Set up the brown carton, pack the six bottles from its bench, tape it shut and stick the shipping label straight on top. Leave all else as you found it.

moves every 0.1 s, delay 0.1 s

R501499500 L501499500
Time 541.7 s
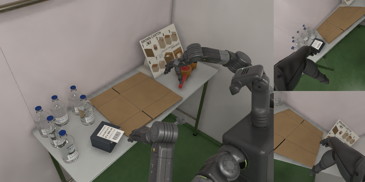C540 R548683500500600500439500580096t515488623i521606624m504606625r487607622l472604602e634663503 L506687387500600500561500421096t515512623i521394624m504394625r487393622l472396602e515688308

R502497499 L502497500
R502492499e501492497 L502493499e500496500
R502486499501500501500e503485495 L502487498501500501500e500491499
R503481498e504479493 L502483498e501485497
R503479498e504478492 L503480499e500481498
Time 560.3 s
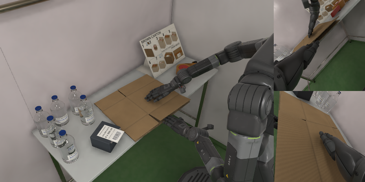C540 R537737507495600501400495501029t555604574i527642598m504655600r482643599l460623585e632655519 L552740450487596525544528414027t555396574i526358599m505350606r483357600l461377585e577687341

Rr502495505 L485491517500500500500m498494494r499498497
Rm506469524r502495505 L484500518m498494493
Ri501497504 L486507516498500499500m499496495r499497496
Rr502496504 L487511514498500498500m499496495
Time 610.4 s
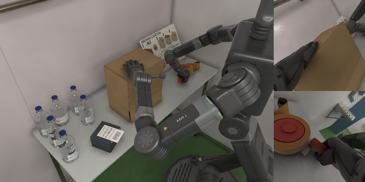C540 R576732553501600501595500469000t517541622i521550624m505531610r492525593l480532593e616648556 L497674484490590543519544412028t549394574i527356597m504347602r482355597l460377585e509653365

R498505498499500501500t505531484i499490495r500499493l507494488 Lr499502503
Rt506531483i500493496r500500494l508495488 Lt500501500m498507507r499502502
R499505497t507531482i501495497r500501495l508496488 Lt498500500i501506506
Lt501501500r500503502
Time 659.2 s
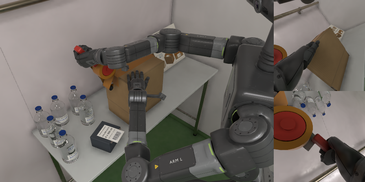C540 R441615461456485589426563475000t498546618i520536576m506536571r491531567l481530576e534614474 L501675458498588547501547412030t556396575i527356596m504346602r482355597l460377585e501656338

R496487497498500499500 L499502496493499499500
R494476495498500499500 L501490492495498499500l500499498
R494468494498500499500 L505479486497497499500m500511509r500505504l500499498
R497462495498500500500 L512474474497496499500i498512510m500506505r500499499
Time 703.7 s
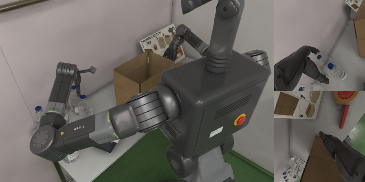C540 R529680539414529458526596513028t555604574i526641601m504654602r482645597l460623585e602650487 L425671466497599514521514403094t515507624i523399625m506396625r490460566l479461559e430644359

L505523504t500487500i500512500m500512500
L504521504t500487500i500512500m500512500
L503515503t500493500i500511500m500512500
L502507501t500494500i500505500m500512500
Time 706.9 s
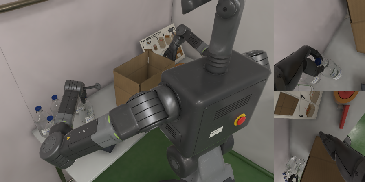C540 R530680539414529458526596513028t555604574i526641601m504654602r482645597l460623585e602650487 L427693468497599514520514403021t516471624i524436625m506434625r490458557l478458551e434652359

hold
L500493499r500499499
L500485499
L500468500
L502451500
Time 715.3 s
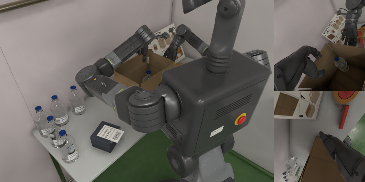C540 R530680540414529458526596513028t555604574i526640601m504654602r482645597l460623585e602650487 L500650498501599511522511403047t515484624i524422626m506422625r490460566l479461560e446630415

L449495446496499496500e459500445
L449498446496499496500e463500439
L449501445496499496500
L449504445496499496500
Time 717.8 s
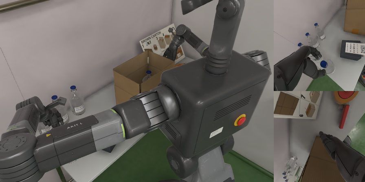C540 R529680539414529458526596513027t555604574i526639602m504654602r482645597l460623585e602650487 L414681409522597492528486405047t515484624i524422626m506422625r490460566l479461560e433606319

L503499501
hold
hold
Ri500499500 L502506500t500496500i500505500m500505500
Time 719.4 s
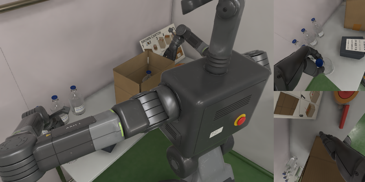C540 R529680539414529458526596513028t555604574i526640601m504654602r482645597l460623585e602650487 L415693409522597493528486405022t515473624i524437626m506434626r490460565l478461558e432610322

Lt503472490i497517494m499516494r500500497l501499497
Lm499515494r500500497
Lr500500497l500500498
Lr500500497l500500498
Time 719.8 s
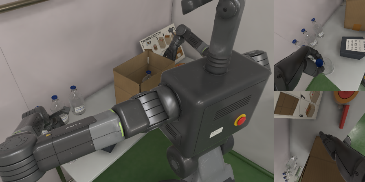C540 R529680539414529458526596513028t555604574i526640601m504654602r482645597l460623585e602650487 L415692409522597493528487405021t515473624i524438626m506435625r490460561l479460555e432610322

hold
L501498499i497516494r500499498l500499498
L501494499
L501487499
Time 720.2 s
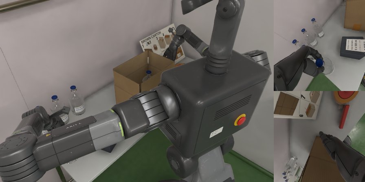C540 R529680539414529458526596513028t555604574i526640601m504654602r482645597l460623585e602650487 L415692409522597493528486405021t515473624i524438626m506435625r491459558l479459552e432609322

L501470500t505471489r499499498l500499499
L503453502
L509440507
L517437514r500498499
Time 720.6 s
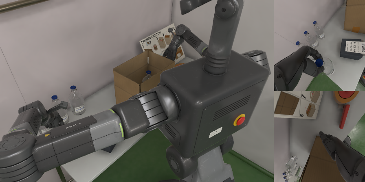C540 R529680539414529458526596513028t555604574i526640601m504654602r482645597l460623585e602650487 L415680409522597492528486405020t515472624i524438626m506436625r490458556l478458551e434604319

L528441523
L537449531
L542454535
L544455536e482528536
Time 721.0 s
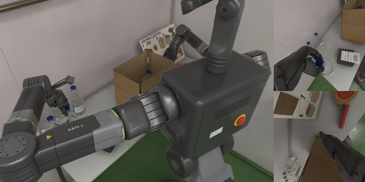C540 R529680539414529458526596513028t555604574i526640601m504654602r482645597l460623585e602650487 L427658419522597492528486405020t515472624i524438626m506436625r490457556l478458551e431609324

L544455536e481525548
L545454537e482523561
L545455536e485518570
L545455536e490507574
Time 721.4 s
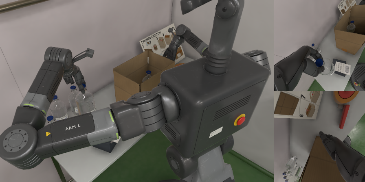C540 R529680539414529458526596513028t555604574i526640601m504654602r482645597l460623585e602650487 L445640435522597492528486405020t515472624i524438626m506436625r490457556l478458551e424619347

L544453536e495495575
L544453535
L544454534
L545457535e514469565
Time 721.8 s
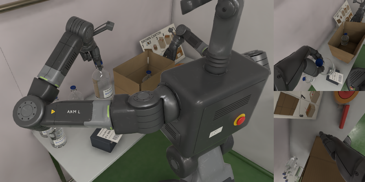C540 R529680539414529458526596513028t555604574i526640601m504654602r482645597l460623585e602650487 L463623450522597492528486405020t515472624i524438626m506436625r490457556l478458551e424614378

L547468538e519467557
L550480540e523474554
L552490542e529484555
L553495543e533487552
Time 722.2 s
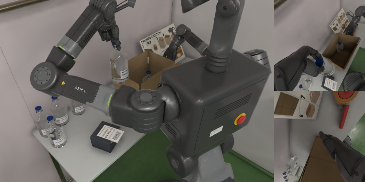C540 R530680539414529458526596513028t555604574i526640601m504654602r482645597l460623585e602650487 L483612466522597492528486405020t515472624i524438626m506436625r490457556l478458551e434603402

L554496544e538488550
L554497544e542487546
L553498543e544484540
L551500542e543482533
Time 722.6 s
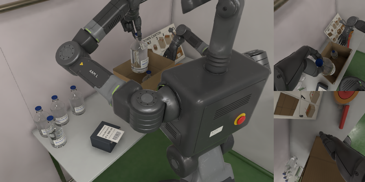C540 R530680540414529458526596513028t555604574i526640601m504654602r482645597l460623585e602651487 L506612485521597491528485405020t515472624i524438626m506436625r490457556l478458551e451597421

L544507536e538488526
L534517528e530501520
L523528519e520514515
L516536513e512519510
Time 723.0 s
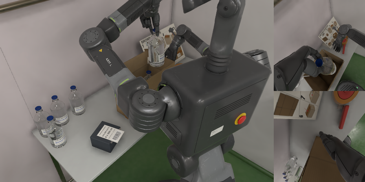C540 R530680540414529458526596513028t555604574i526641601m504654602r482645597l460623585e602650486 L524618500521597492528486405020t515472624i524438626m506436625r490457556l478458551e465596431

L511543507e505523506
L509545502e501528504
L509545499e501527503
L509547498e502527502
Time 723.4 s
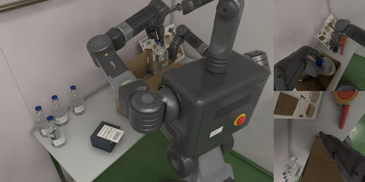C540 R530680540414529458526596513028t555604574i526641601m504654602r482645597l460623585e602650486 L529637503522597492528486405020t515472624i524438626m506436625r490457556l478458551e466607433

L506548498e502528501
L504544499e499525498
L501545498e500526498
L500544498e500525497
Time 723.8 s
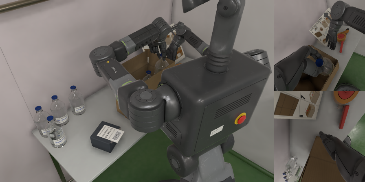C540 R530680540414529458526596513028t555604574i526641601m504654602r482645597l460623585e602650486 L531658503522597492528486405020t515472624i524438626m506436625r490457556l478458551e466619432

L500542498e501522497
L499542498e503528496
Ri500499500 L499539498
Ri500503496 L500533498
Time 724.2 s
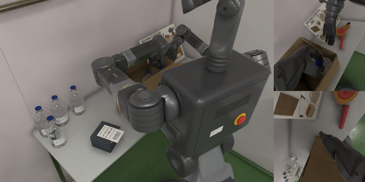C540 R530680540414529458526596513028t555604574i526641601m504654602r482645597l460623585e602650487 L531677503521597492528486405020t515472624i524438626m506436625r490457556l478458551e467630431

L500526498
L500519498
L499511498
L500506498
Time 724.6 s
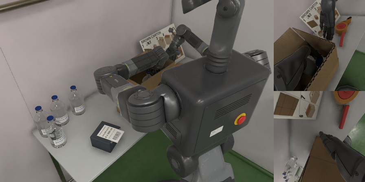C540 R530680540414529458526596513028t555604574i526641601m504654602r482645597l460623585e602650487 L531689503521597492528486405020t515472624i524438626m506436625r490457556l478458551e468635429

Ri500499500
Ri501503496
L499497499
hold
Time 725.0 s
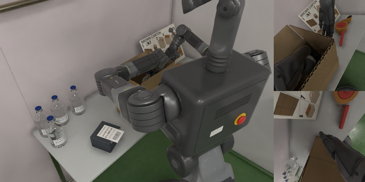C540 R530680540414529458526596513027t555604574i526639602m504654602r482645597l460623585e602650487 L531690503522597493528486405020t515472624i524438626m506436625r490457556l478458551e468636429

L499499498t502479493i497513496m500510496
Lt501493498i499504499m500503499
Ri500499500 Lt500501500i500499500m500499500
Lt500501500m500498500
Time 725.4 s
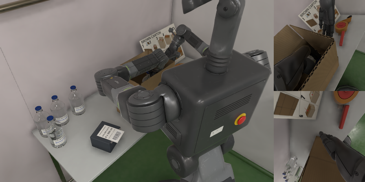C540 R530680539414529458526596513028t555604574i526640601m504654602r482645597l460623585e602650487 L531690503522597493528486405023t515474624i524437626m505436625r490457556l478458551e468636429

Ri500503496 Lt500501500i500498500m500498500
Lt500501500i500497500m500497500
Lt501503500i500493500m500495500r500501501l500501501
Lt501508499i500488499m500490500r500501502l500500503
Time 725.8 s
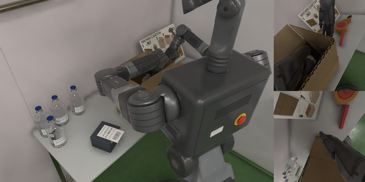C540 R530680540414529458526596513028t555604574i526640601m504654602r482645597l460623585e602650487 L531690503522597492528486405031t515479625i524433626m506432625r490457556l478458551e468636429

L500499499t500509499i500489499m500490500r500502506l500501504
Lm501494500r500501504l501503504
Lt500501500r500503504l501503504
Lr500502504
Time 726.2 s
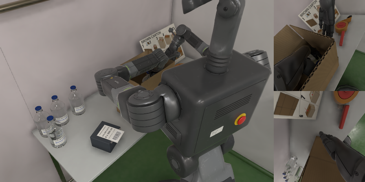C540 R530680540414529458526596513028t555604574i526640601m504654602r482645597l460623585e602650487 L531690503522597492528486405049t515487624i524422625m506423625r490460561l479461557e468636429

Lt500498501
Ll500500502
Lt500499500r500499501
Lr500499501l500499501
Lr500499501
L499498499
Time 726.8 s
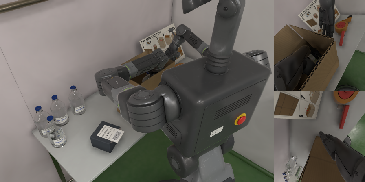C540 R530680540414529458526596513028t555604574i526640601m504654602r482645597l460623585e602650487 L531690503522597492528486405047t515484624i524422625m507423625r490460565l478461559e468636429

L499495499
L499488499
L500479498
L498466498e495482503
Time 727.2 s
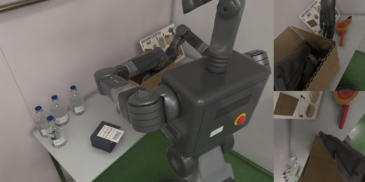C540 R530680540414529458526596513028t555604574i526640601m504654602r482645597l460623585e602650487 L531686503522597492528486405047t515484624i524422625m507423625r490460566l478461559e468634430

L495454498e493474504
L490442499e491468503
L485438498e490468501
L473442496500502501500e483470495
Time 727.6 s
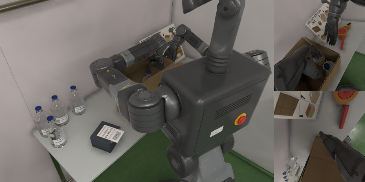C540 R530680540414529458526596513028t555604574i526640601m504654602r482645597l460623585e602650487 L527664503522597493529486405047t515484624i524422625m507423625r490460566l478461559e464622430

L461454494500503502500e477475489
L446470492500504504500
L436482491500505505500
L430490490499505506500
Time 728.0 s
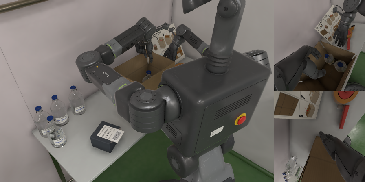C540 R530680540414529458526596513028t555604574i526640601m504654602r482645597l460623585e602650487 L507650500516598492524488404047t515484624i524422625m507423625r490460566l478461559e451615423

L427494489499505506500
L428498490500505506500e470497467
L427503490500505506500e473497467
L429507490500506506500
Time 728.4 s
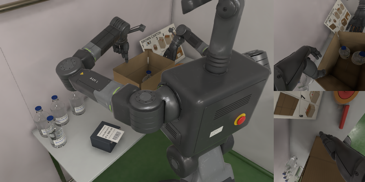C540 R530680540414529458526596513028t555604574i526640601m504654602r482645597l460623585e602650487 L476650497507599490518489402047t515484624i524422625m507423625r490460566l478461559e438613409

L430511490500505506500
L430517490500505507500
L431520490500505507500
L431524490499505506500
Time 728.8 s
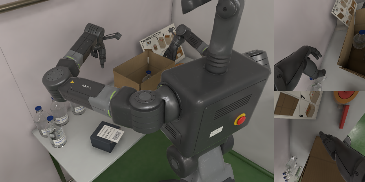C540 R530680539414529458526596513028t555604574i526640601m504654602r482645597l460623585e602650487 L446657493497599490511490401047t515484624i524422625m507423625r490460566l478461559e432617398

L434525491499505506500
L437529491500505506500e496508490
L442531491500504506500
L455532492500503504500
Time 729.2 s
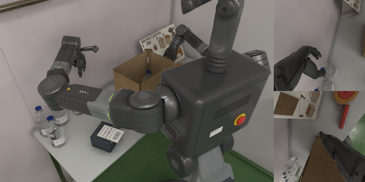C540 R529680539414529458526596513028t555604574i526640601m504654602r482645597l460623585e602650487 L419669490489599489505489401047t515484624i524422625m507423625r490460566l478461559e430621393

L470531495500503503500
L485526498
L495518499
L500508499
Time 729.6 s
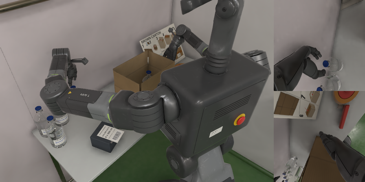C540 R529680539414529458526596513028t555604574i526641601m504654602r482645597l460623585e602650487 L410680489487599489502489401047t515484624i524422625m507423625r490460566l478461559e431626394

hold
hold
hold
hold
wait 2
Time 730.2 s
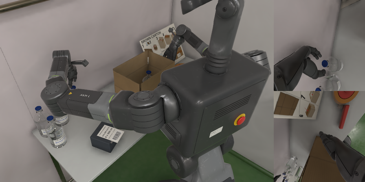C540 R530680539414529458526596513028t555604574i526641601m504654602r482645597l460623585e602650487 L410681488486598489503489401047t515484624i524422625m507423625r490460566l478461559e431626393

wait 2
L500506498t500495500i499505500m500505500
Ri500499500 L500514498
Ri500503496 L501523499t500495500i500504500m500505500
L501525499t500496500i500504500m500505500
L501520499t500496500i500504500m500505500
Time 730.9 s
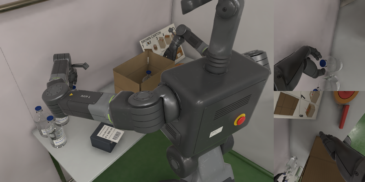C540 R530680539414529458526596513028t555604574i526640602m504654602r482645597l460623585e602650487 L410688488487598489503489401037t515479624i524427625m506428625r490460566l478461559e432630394

L501510499t500496500i500504500m500505500
Ri501503496 L501503499t500496500i500504500m500505500
Lt500496500i500504500m500505500
Ri500499500 Lt500496500i500504500m500501500
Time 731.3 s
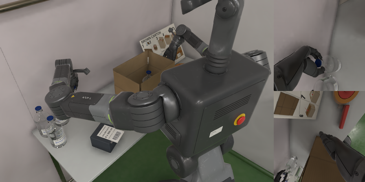C540 R529680539414529458526596513028t555604574i526641600m504654602r482645597l460623585e602650487 L410693488486598489503489401026t515475624i524432625m506434626r490460566l478461559e433631394

Ri500503496 Lt499500500i500504500
Lt500495499i500501500m500504499
Lt501485495i499506498m499510496r500500498l501500498
Lt502479493i499508497m499512495r500500497
